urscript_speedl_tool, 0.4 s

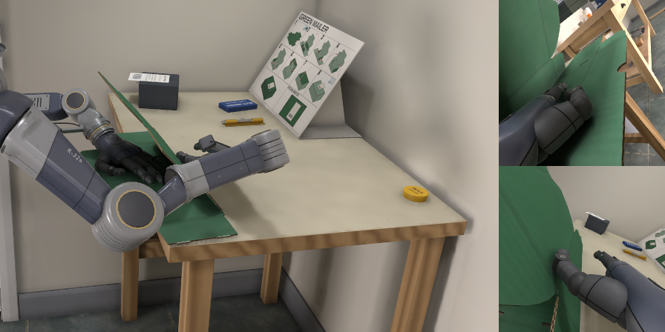R -43 571 1193, -37 90 21, -22 -30 93, 60, tips 83 74 76, 26 143 97, 4 153 102, -18 145 97, -40 123 85. L -215 643 1273, 29 93 -20, -74 36 57, 53, tips 46 -84 63, 26 -147 92, 5 -158 96, -18 -148 93, -41 -124 84. Base. Camera 1389, 4 40 92, 100 -9 0

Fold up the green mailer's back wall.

speedl(in_tool([-0.183, 0.017, -0.041, -0.14, -0.61, -0.20]), a=5) # right
rq_move(76) # right
set_thumb([0.011, -0.013, -0.005]) # right
set_index([0.000, 0.000, 0.000]) # right
set_middle([0.000, 0.000, 0.000]) # right
set_ring([0.000, 0.000, 0.000]) # right
set_little([0.000, 0.000, 0.000]) # right
speedl(in_tool([0.000, 0.000, 0.000, 0.00, 0.00, 0.00]), a=5) # left
rq_move(156) # left
set_thumb([0.000, 0.000, 0.000]) # left
set_index([0.011, -0.002, -0.001]) # left
set_middle([0.000, 0.000, 0.000]) # left
set_ring([-0.001, -0.004, -0.004]) # left
set_little([0.002, 0.006, 0.010]) # left
set_base([0.000, 0.000, 0.000])
